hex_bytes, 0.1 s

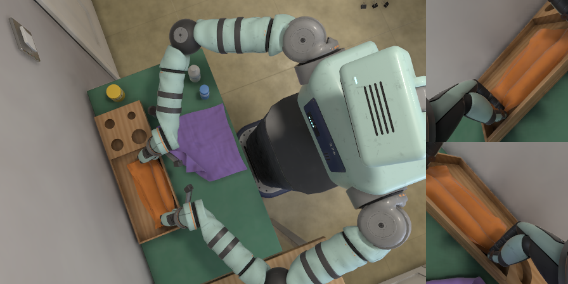R -206 1134 73, 10 99 4, -93 11 -35, 0, tips 13 32 105, 14 42 105, 5 38 53. L -134 1134 -121, 6 100 2, 93 -7 35, 0, tips 12 -30 105, 14 -43 105, 5 -38 52. Base. Camera 1165, 0 99 11, 100 0 0

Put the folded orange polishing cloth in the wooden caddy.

7FF807803800800800FFF7FE7E28107F782280D8008008008027F8801800800800FFF80482280E7FA7E080D800800800800800800
